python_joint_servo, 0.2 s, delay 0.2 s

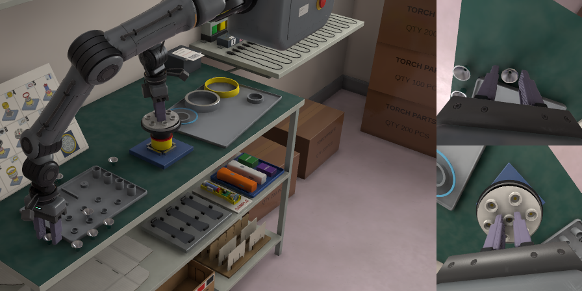R joints 75 -14 -113 75 -72 -6 128, 337 102 142, -5 -8 -100, -79 61 -1, 20. L joints 57 73 -119 69 -29 9 15, 281 633 27, 0 0 -100, 98 19 0, 39. Torso joints 592. Base. Camera -791 1467 1125, 47 -71 -53, -82 -57 4
right.servo_j([1.309, -0.247, -1.980, 1.306, -1.256, -0.103, 2.239])
right.gripper.move(0.020)
left.servo_j([0.996, 1.270, -2.079, 1.208, -0.510, 0.151, 0.270])
left.gripper.move(0.039)
torso.move(0.592)
base.move(0.000, 0.000, 0.000)

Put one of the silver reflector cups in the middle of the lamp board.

right.servo_j([1.304, -0.185, -1.984, 1.406, -1.183, -0.202, 2.261])
right.gripper.move(0.015)
left.servo_j([0.997, 1.268, -2.079, 1.205, -0.511, 0.153, 0.270])
